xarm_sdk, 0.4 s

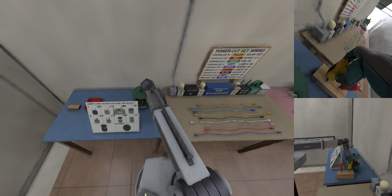R 613 247 201, 1 -2 -100, 43 -90 2, 36, tips 16 20 122, 23 71 123, 4 70 123, -8 29 68, -17 30 58. Base. Camera 28 192 893, 62 17 -77, 27 -96 0
arm.set_servo_cartesian([613.4, 247.3, 201.3, 178.6, 0.3, 25.3])
arm.set_gripper_position(324)
arm.move_thumb(15.6, 19.8, 122.1)
arm.move_index(23.2, 70.7, 123.1)
arm.move_middle(4.0, 69.9, 123.5)
arm.move_ring(-8.1, 28.5, 67.7)
arm.move_little(-16.6, 30.1, 58.5)
base.move(0.0, 0.0, 0.0)

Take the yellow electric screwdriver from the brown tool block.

arm.set_servo_cartesian([613.2, 247.7, 238.1, 178.6, 0.3, 25.3])
arm.set_gripper_position(188)
arm.move_thumb(20.2, 60.8, 104.1)
arm.move_index(21.2, 46.7, 116.1)
arm.move_middle(5.3, 45.7, 113.3)
arm.move_ring(-8.1, 28.5, 63.7)
arm.move_little(-16.2, 30.2, 57.9)
base.move(0.0, -0.1, 0.0)
